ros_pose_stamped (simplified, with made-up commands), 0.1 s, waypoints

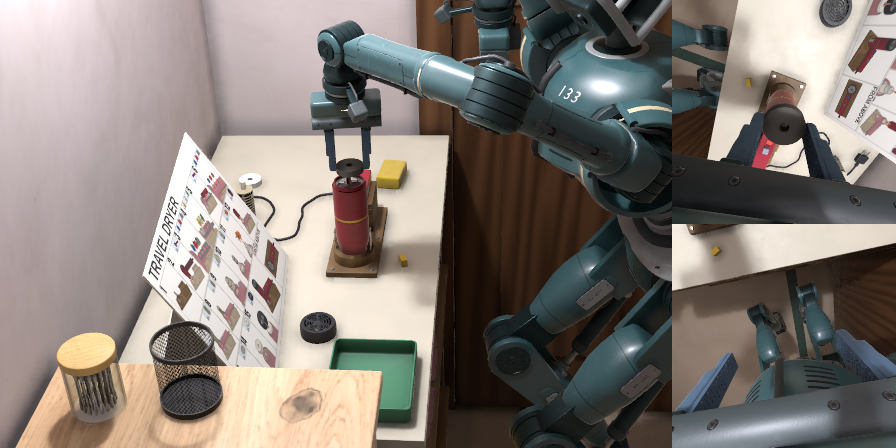R 229 -38 276, 0 0 -100, -16 -99 0, 110. L 489 77 224, 1 -1 -100, 100 -7 1, 44. Base. Camera 561 1622 1077, -2 -85 -53, -100 7 -7
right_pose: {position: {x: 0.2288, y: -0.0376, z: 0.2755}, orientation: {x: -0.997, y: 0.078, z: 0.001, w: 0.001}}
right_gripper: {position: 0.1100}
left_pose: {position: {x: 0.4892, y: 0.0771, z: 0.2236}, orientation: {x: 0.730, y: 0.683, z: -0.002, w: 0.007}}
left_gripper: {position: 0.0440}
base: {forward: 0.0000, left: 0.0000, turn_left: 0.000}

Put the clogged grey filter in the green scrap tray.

right_pose: {position: {x: 0.2285, y: -0.0371, z: 0.2759}, orientation: {x: -0.997, y: 0.078, z: -0.002, w: 0.000}}
left_pose: {position: {x: 0.4854, y: 0.1748, z: 0.1888}, orientation: {x: 0.722, y: 0.692, z: -0.004, w: 0.005}}
left_gripper: {position: 0.0378}
